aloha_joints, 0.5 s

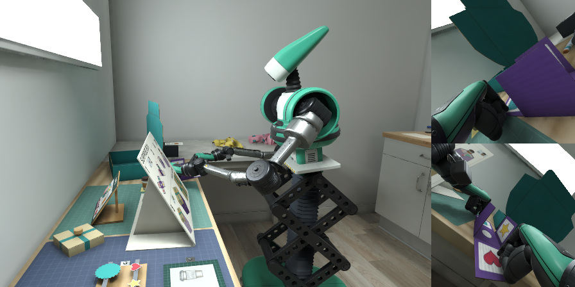R joints -12 17 -2 122 20 -26 -5, 496 -192 11, 58 13 -81, 79 18 59, 0, tips 21 44 80, 18 46 124, 6 44 74, -10 40 66, -22 38 59. L joints 49 22 -66 85 -15 -30 64, 619 -54 10, 52 -26 -81, -72 38 -58, 0, tips 21 -44 81, 17 -49 125, 6 -44 74, -10 -40 66, -22 -38 60. Torso joints 218. Base. Camera 469 1225 454, -6 -98 -20, -100 6 2
[0.853, 0.377, -1.146, 1.487, -0.262, -0.531, 1.123, 0.00, 0.021, -0.044, 0.081, 0.017, -0.049, 0.125, 0.006, -0.044, 0.074, -0.010, -0.040, 0.066, -0.022, -0.038, 0.060, -0.213, 0.294, -0.035, 2.130, 0.346, -0.455, -0.085, 0.00, 0.021, 0.044, 0.080, 0.018, 0.046, 0.124, 0.006, 0.044, 0.074, -0.010, 0.040, 0.066, -0.022, 0.038, 0.059, 0.218, 0.000, 0.000, 0.000]

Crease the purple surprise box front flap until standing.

[0.755, 0.433, -1.129, 1.642, -0.357, -0.652, 1.175, 0.00, 0.021, -0.044, 0.080, 0.017, -0.047, 0.124, 0.006, -0.043, 0.074, -0.010, -0.040, 0.066, -0.022, -0.038, 0.060, -0.150, 0.317, -0.007, 2.058, 0.373, -0.466, -0.073, 0.00, 0.021, 0.045, 0.081, 0.018, 0.040, 0.122, 0.006, 0.043, 0.075, -0.010, 0.040, 0.066, -0.022, 0.038, 0.060, 0.218, 0.000, 0.000, 0.000]
